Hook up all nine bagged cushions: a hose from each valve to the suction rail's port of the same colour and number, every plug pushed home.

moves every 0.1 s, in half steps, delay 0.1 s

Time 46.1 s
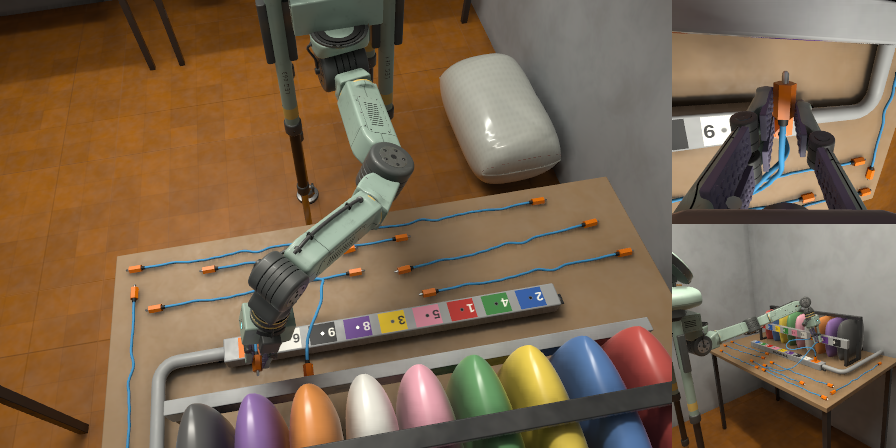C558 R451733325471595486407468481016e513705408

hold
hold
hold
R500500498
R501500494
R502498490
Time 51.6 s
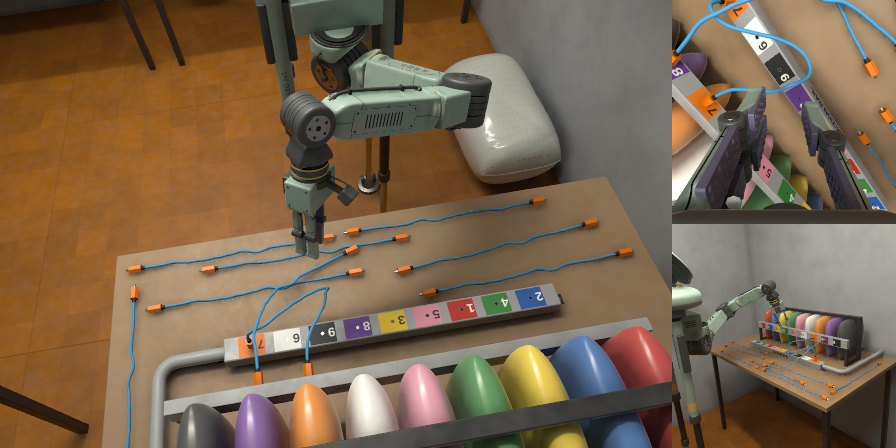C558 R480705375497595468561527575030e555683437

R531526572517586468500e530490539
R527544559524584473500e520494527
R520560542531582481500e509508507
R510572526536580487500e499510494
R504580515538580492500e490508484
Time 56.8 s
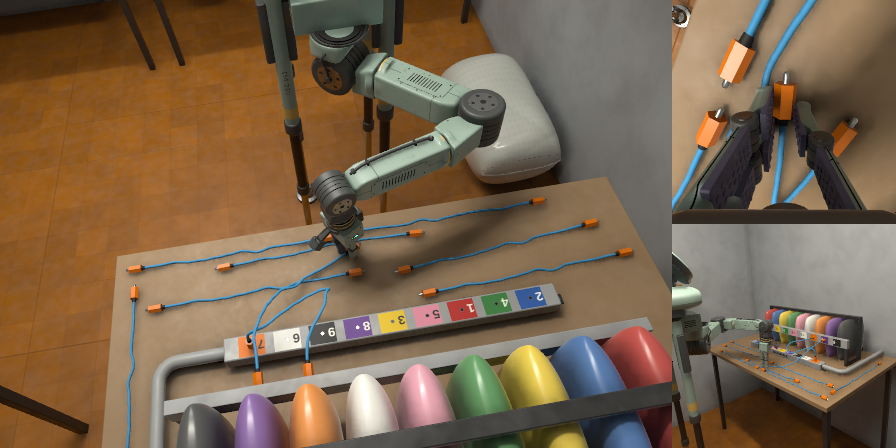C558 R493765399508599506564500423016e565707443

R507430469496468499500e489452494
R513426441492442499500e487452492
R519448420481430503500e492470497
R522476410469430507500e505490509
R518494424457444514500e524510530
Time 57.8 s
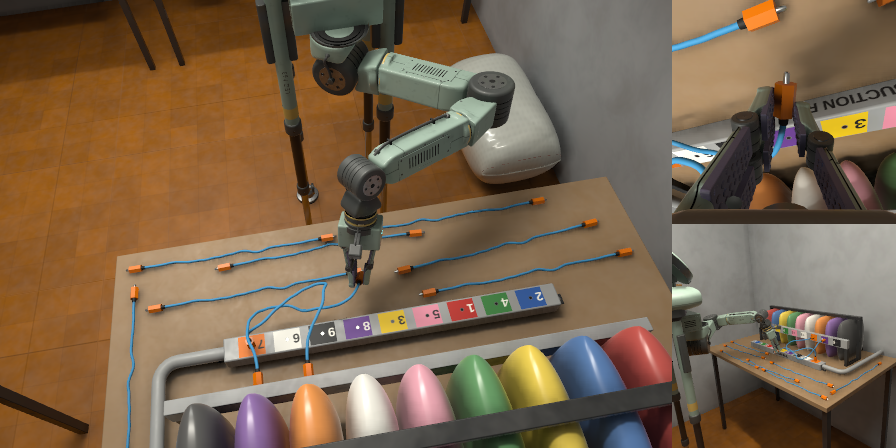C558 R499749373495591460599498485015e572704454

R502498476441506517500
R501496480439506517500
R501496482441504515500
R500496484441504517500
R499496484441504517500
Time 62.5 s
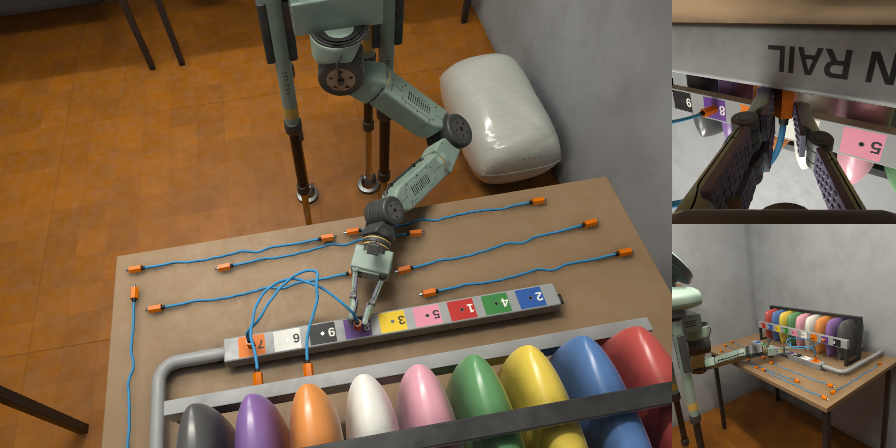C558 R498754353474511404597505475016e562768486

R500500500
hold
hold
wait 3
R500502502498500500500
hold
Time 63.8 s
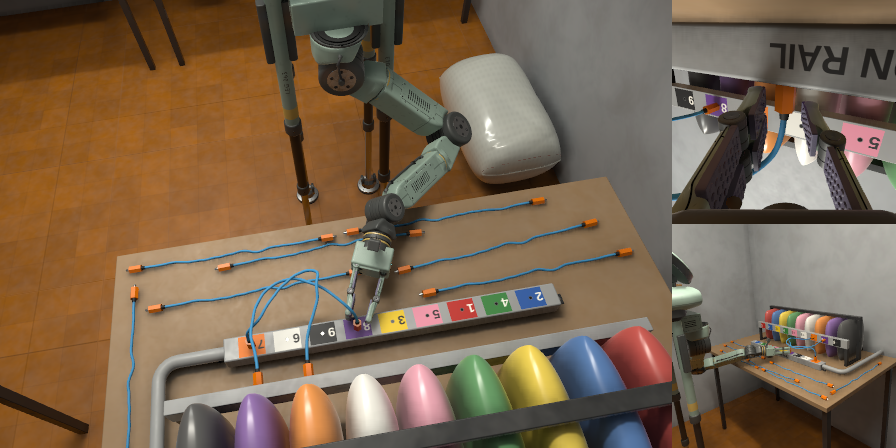C558 R500753358474510404597505475029e563767491

R528478593503500505500e521470598
R534482566523498520500e535442562
R537484534543494537500e555408513
R531476519555490547500e560388477
R523464522559486548500e554390468
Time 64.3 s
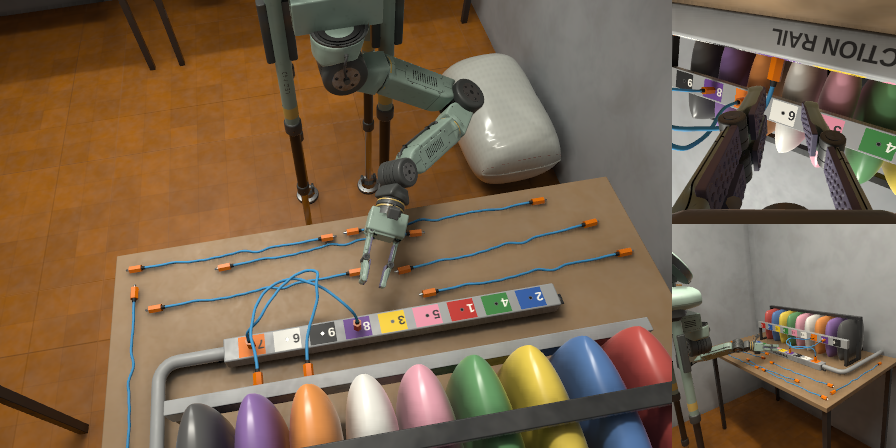C558 R508748373474529408593532484029e573750503

R522460528560480546500e541394468
R525468532560474544500
R527482533558470541500
R526492526559466539500
R533498511559462536500
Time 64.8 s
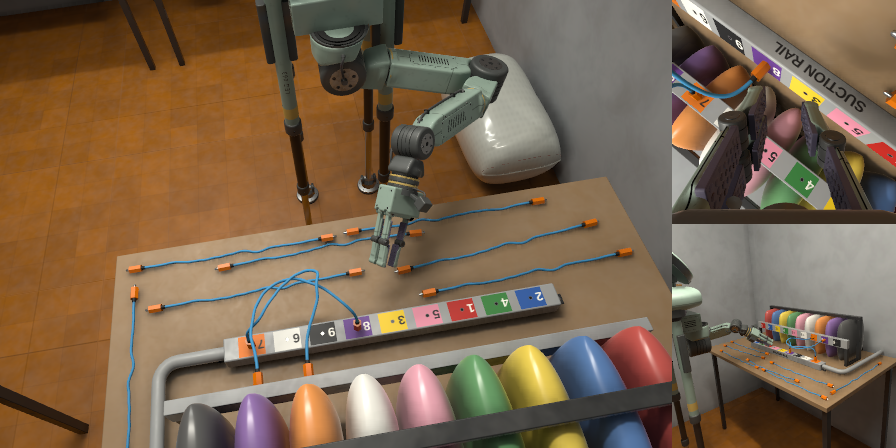C558 R515741381476564427571563532029e581727496

R540500492558458533500e507430444
R545500483556454529500
R547498481557450523500
R547500481556450519500
R547502481554446515500e486436433
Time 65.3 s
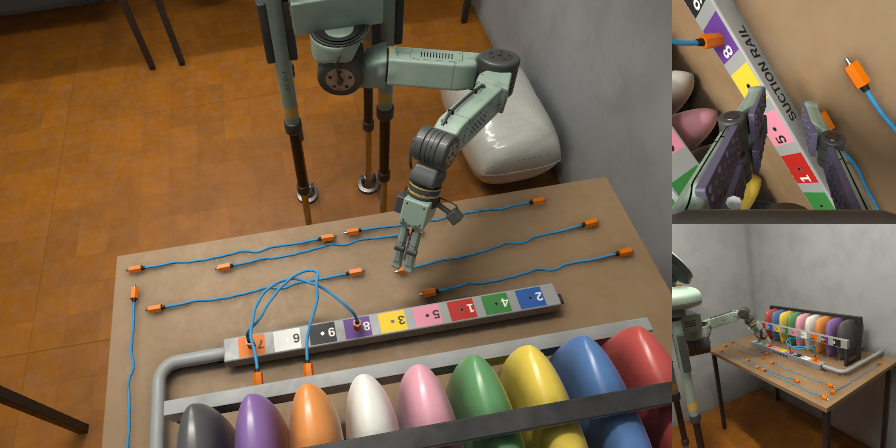C558 R525740378480587455535549580029e581713483

R547508481553444508500e480438432
R549516481552444504500e475448429
R547536481547444499500e474468433
R541552484541450496500e475484439
R526558490525470496500
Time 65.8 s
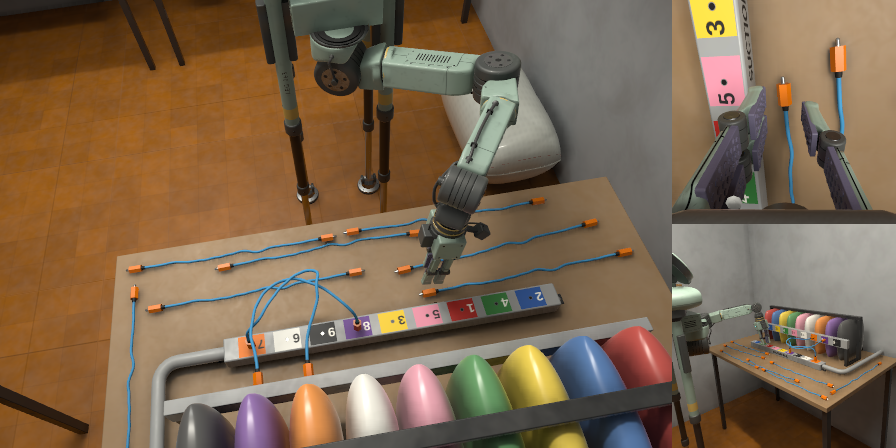C558 R539747373489599495481503598029e574699461

R513552496
R504530499
R500510500
hold
hold
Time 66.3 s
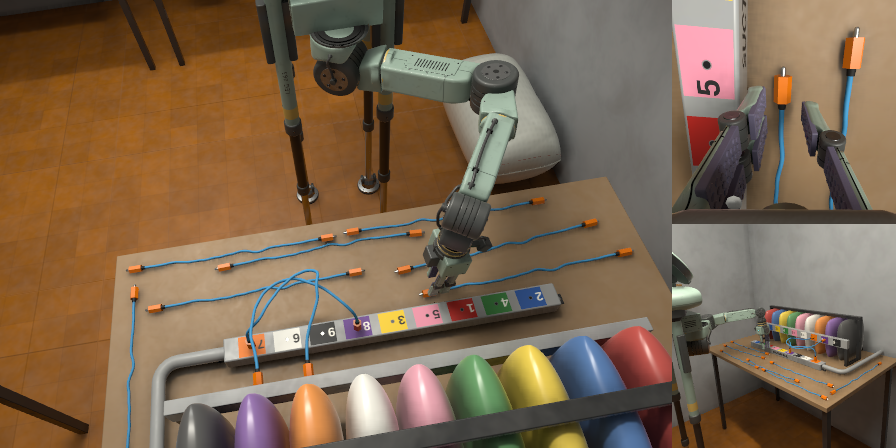C558 R540755373490599498477499597029e574702459

R502514498500502500500
R502530498500504500500
R502544500500506500500
R502546500e502520500
R502536500e502510502
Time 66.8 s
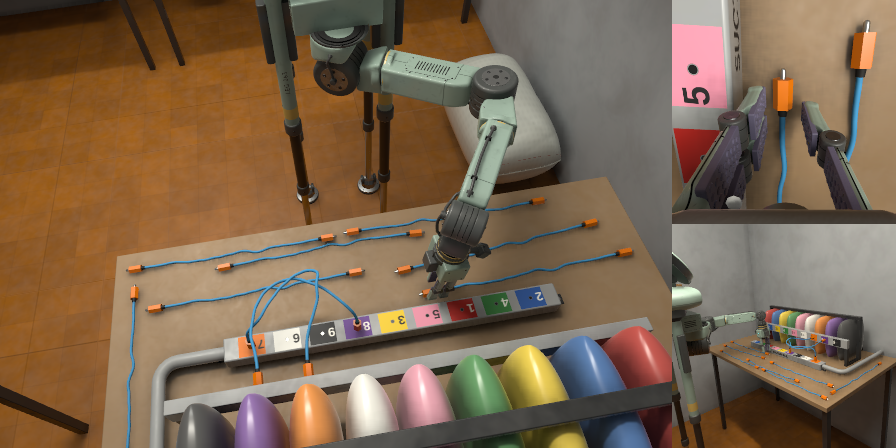C558 R540761372490599499480499598029e574705459

R500524500e502508502
hold
hold
hold
R500500500500500500470
hold
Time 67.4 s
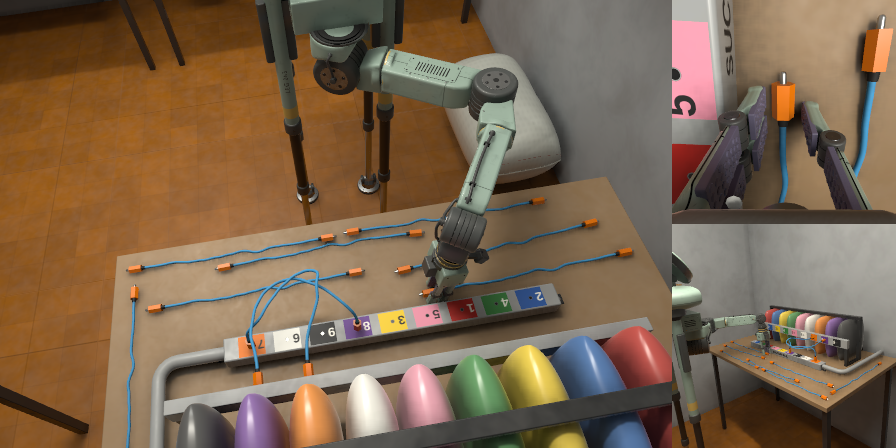C558 R541766372490599498480500598029e575707459

hold
hold
hold
hold
hold
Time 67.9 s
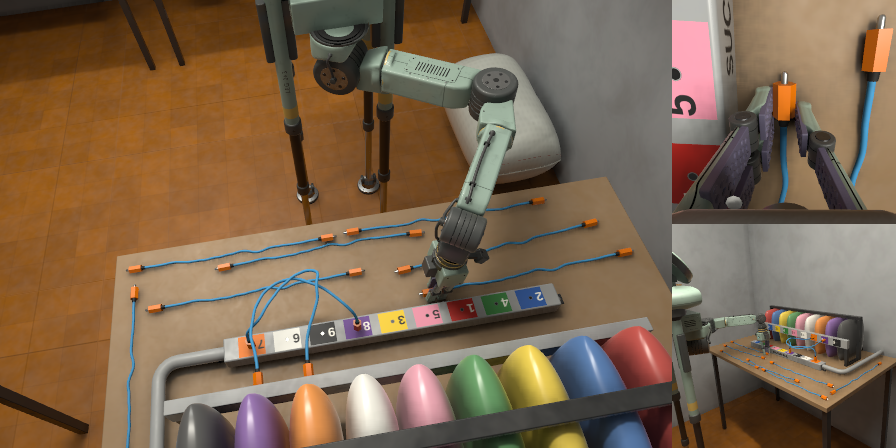C558 R541766372490599498480500598017e575707459

hold
hold
hold
R498474502
R489448506
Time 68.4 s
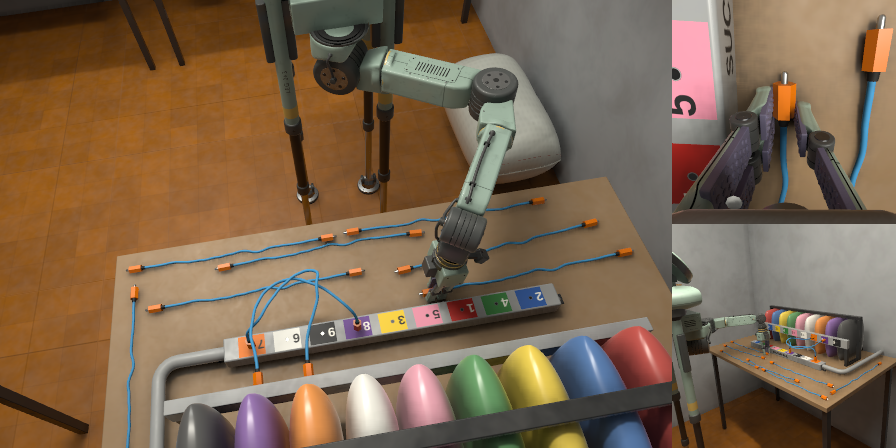C558 R541765372490599498480499598016e575707460

R459442528500502500500
R428458549e503470517
R408478560500502500500
R399492565502504500500
R395500567e498492498
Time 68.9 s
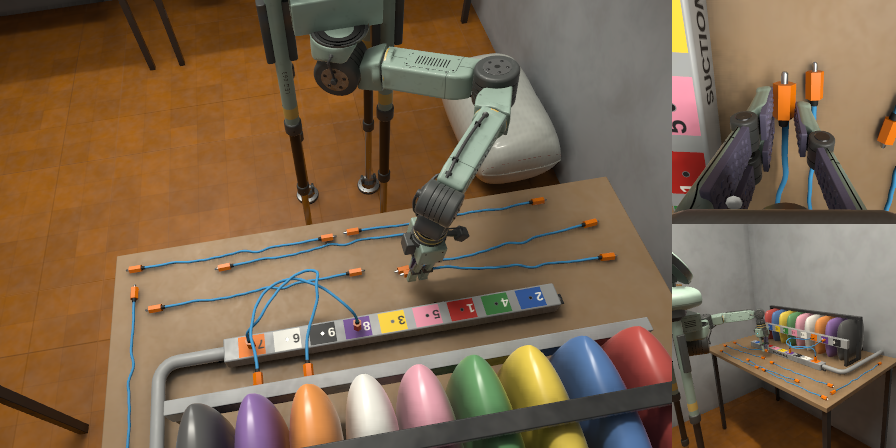C558 R527755381490600498481501598016e575701462

R391502562502504502500e492492485
R387502551e483488467
R387500537502502502500e477490452
R414500519e475492452
R441500505
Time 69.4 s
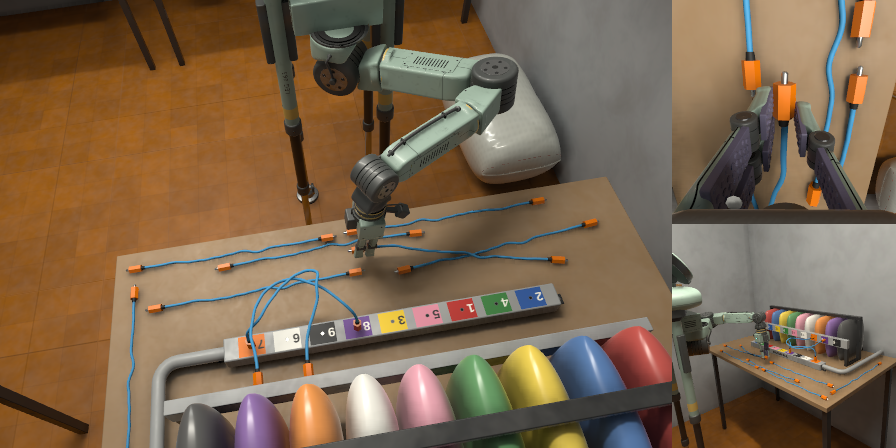C558 R499755396490600498484500599016e572698457

R472500500
hold
hold
hold
hold
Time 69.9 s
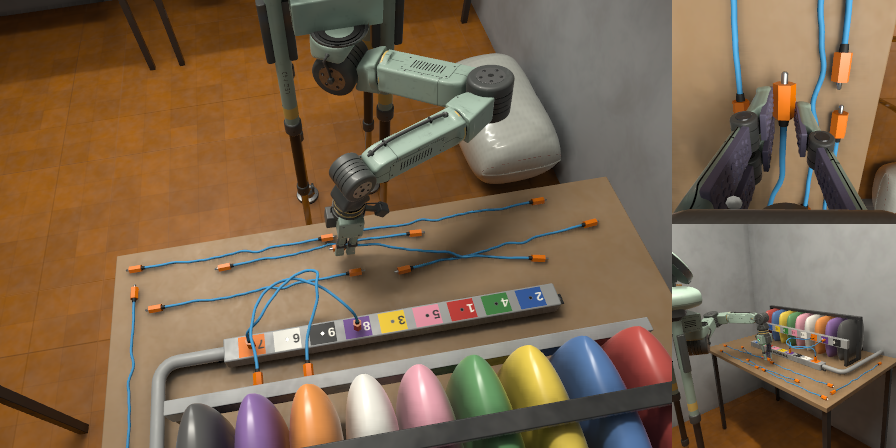C558 R491755396490599499484499599016e569698451

R516484490
R534468479496504497500
R556470466484518483500
R567484458472532469500e503466521
R563494459463540462500e502462525
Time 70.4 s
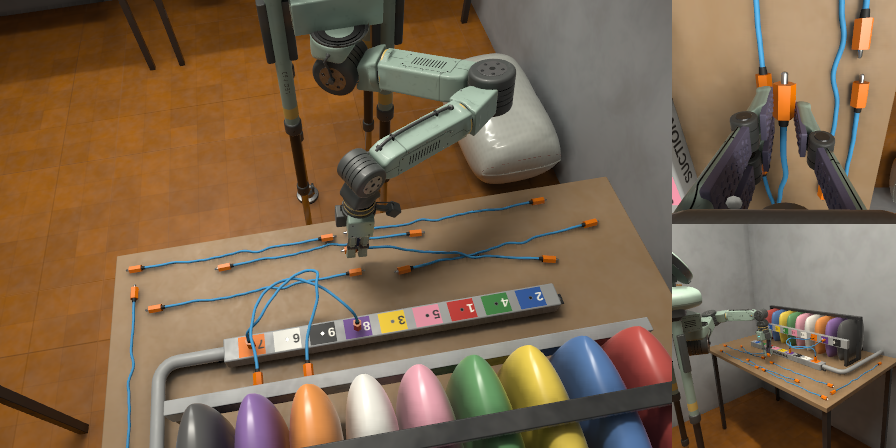C558 R501749390500599489496511599016e570694455

R552498466460544459500
R543498472460546457500
R537498473460544457500
R530498474460544459500
R526498474460544459500
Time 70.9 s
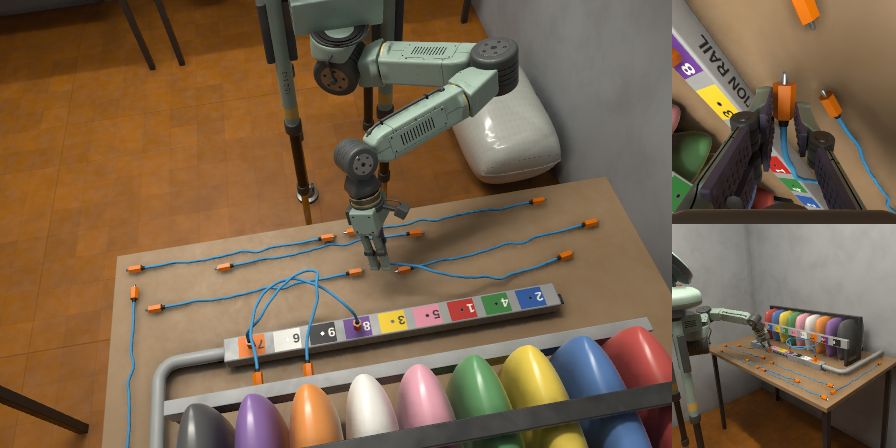C558 R512749382522587455539535585016e572688461

R524498463460544457500
R522498453462544460500
R518500452462544460500
R515502458460546459500
R508502465461546462500
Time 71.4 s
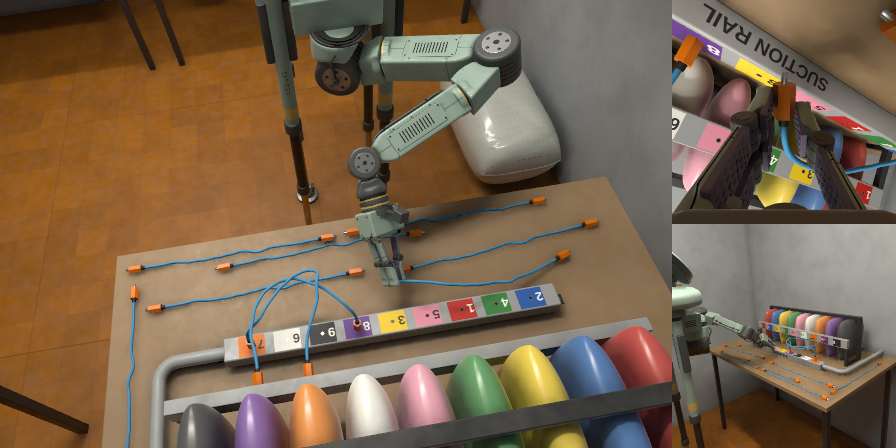C558 R518748370521551416584534542016e576691471

R504504474462546460500e520542544
R496500485460544459500e519548546
R490498488461544462500
R487502470468536469500
R490508448477526476500
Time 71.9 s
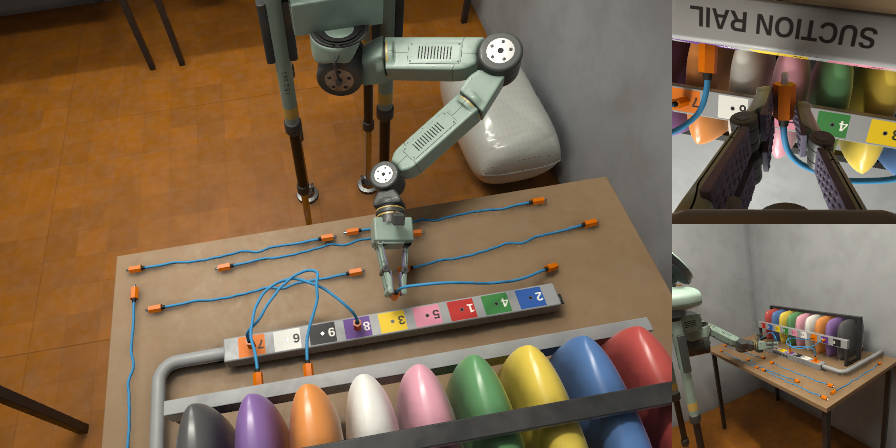C558 R517748364497516401600508498016e580703480

R492510446488514488500
R496506459
R497502479500500500500
hold
hold
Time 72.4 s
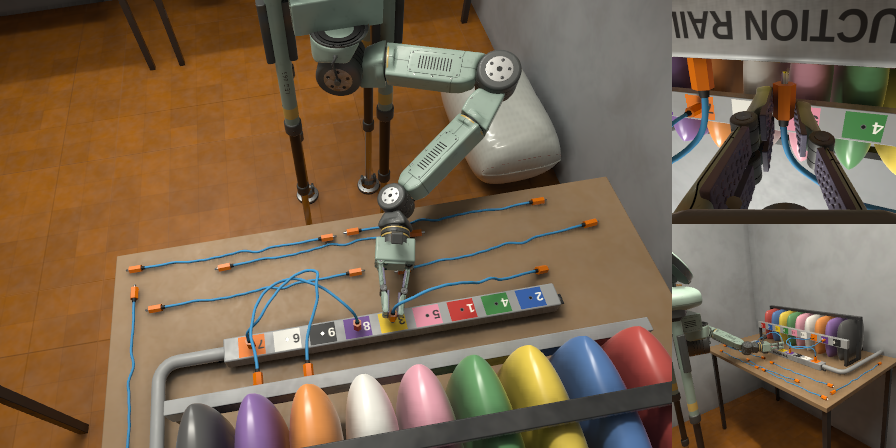C558 R516750355492510401600502492016e580708475

hold
hold
hold
hold
hold
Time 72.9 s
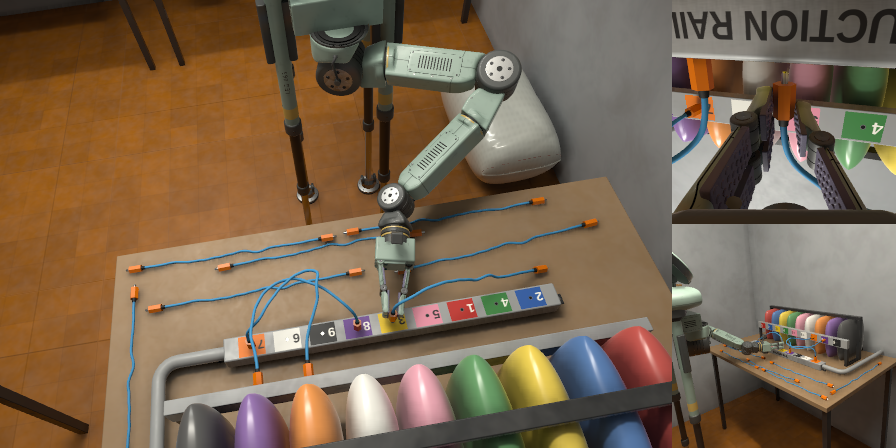C558 R516750355492511401600502492016e580708475

R502504498
R502506498498500500500
R500510500
R500512500
R500512500
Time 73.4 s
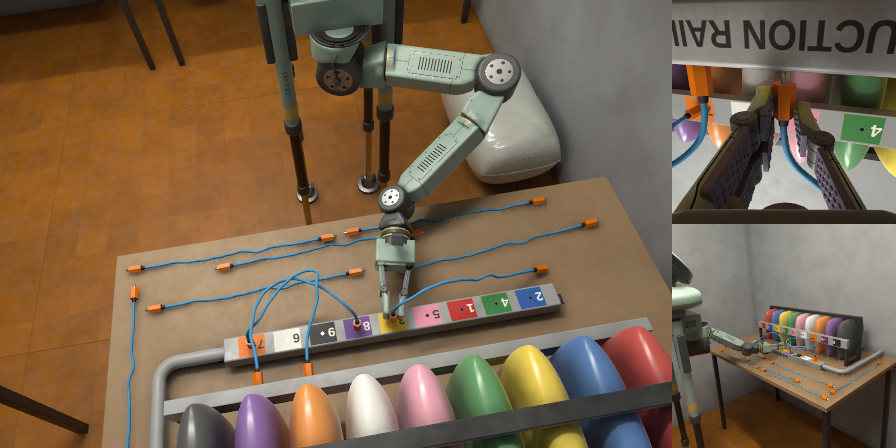C558 R516752355492510401600502492016e580710475

R500512500
R500514500
R500516500
R500518500
R500522498
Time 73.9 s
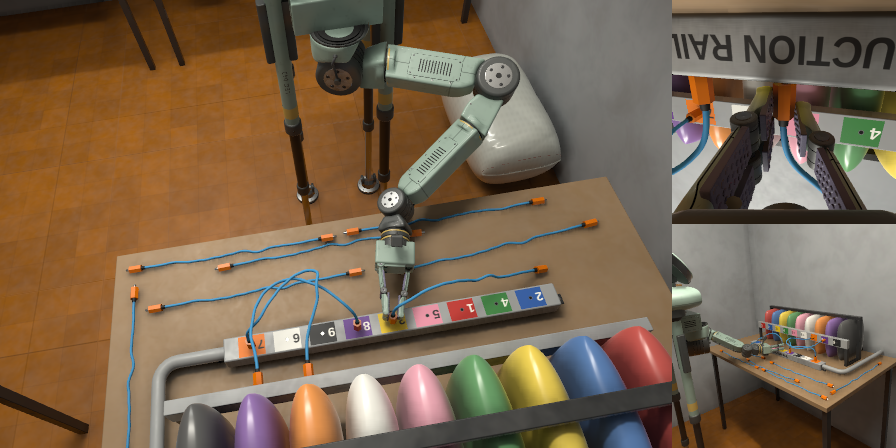C558 R516753355492508401600502492016e580712475

R500524498
R500526498
R500520498
hold
R500514498
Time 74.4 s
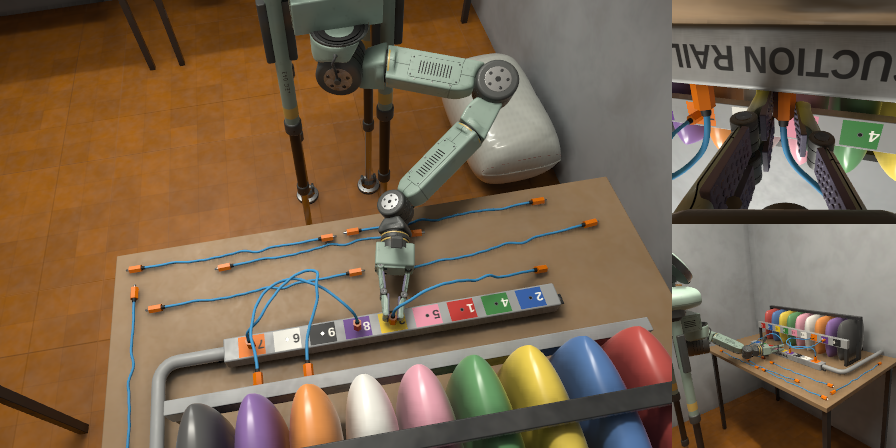C558 R516754355492507401600502492016e580715475

R500510498
R500506498
R500500498
R500498498
R500496500
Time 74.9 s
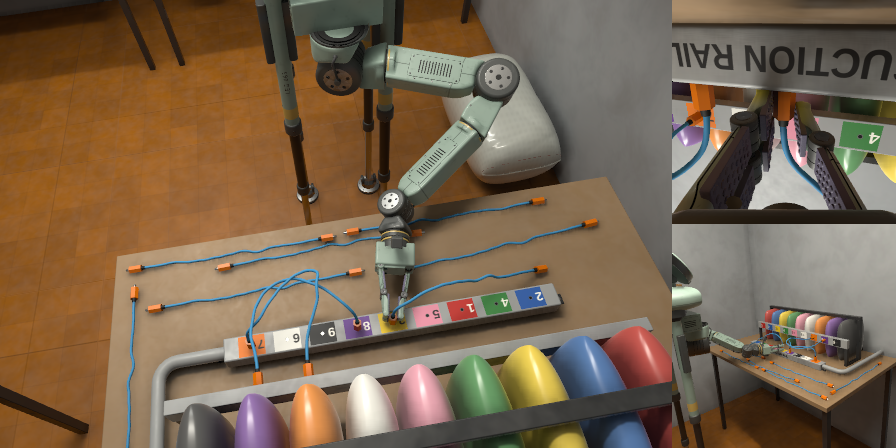C558 R516754355492509401600502492016e580713475

hold
hold
R500498500498500500513
hold
hold
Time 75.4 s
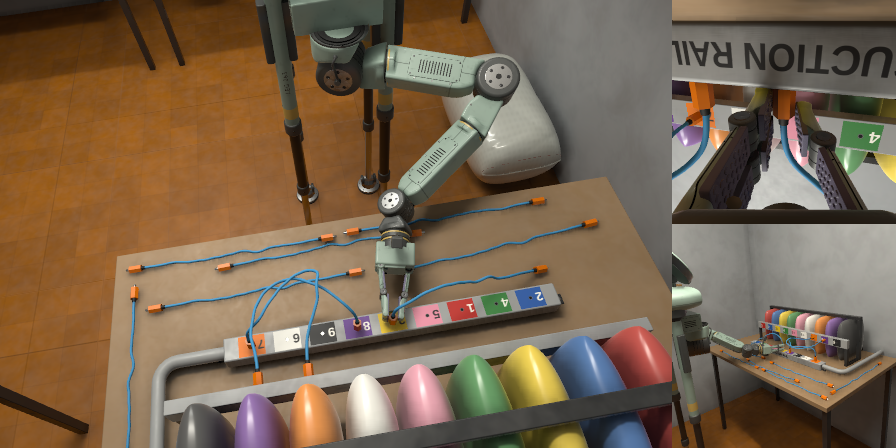C558 R516754355492509401600502492024e580713475

hold
R500500500
hold
R500500500
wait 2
R502496529
R505488557502500502500
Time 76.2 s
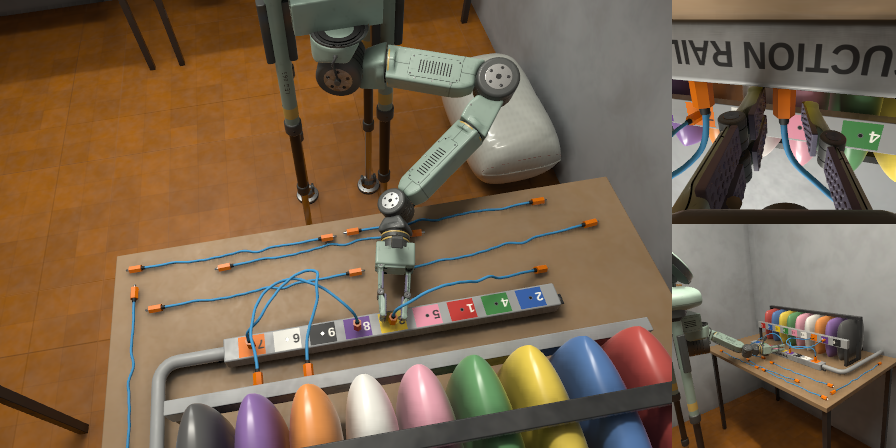C558 R516754355492509401600502492030e580712477

R511482573508500515500
R513482573515498535500
R514484553523492560500
R515484531532488578500
R516484517537484587500
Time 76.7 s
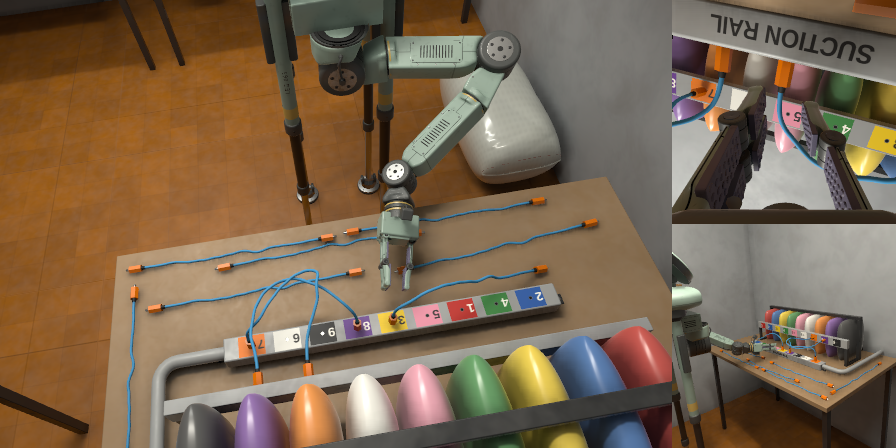C558 R519750371491517402596527496030e582708493

R517484511537480587500
R517484509537474585500
R519484507540470583500
R519484507538466579500
R519484507541462577500e475406502
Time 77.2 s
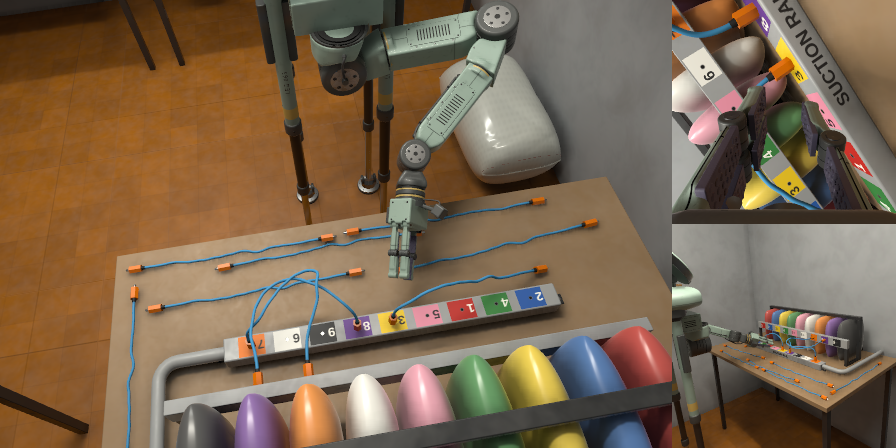C558 R524745375487544411540585536030e579690501

R517486507539458573500e474416498
R517486505538458569500e482448499
R519486505536454566500e501506504
R521486507540448567500e519554505
R523490510542446565500e515544496
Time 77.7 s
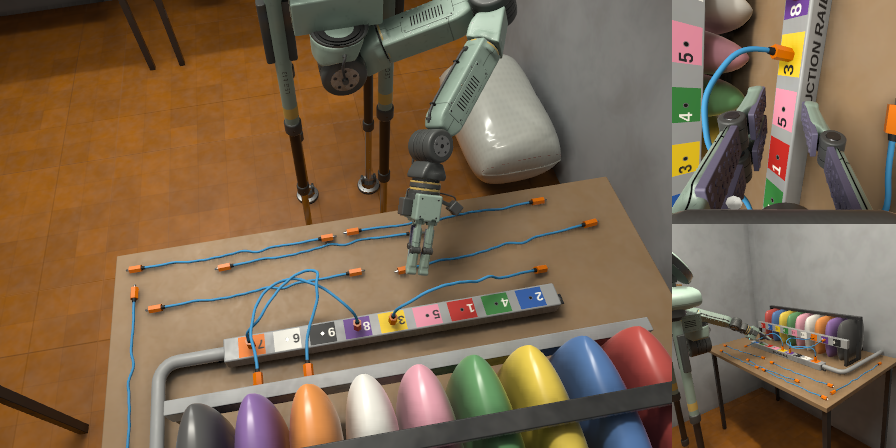C558 R529741376485564424464567564030e578684502

R523490508543442563500
R525490508541436559500
R529490507542434555500
R533490507541432551500e498496473
R533492507541430547500e498494473
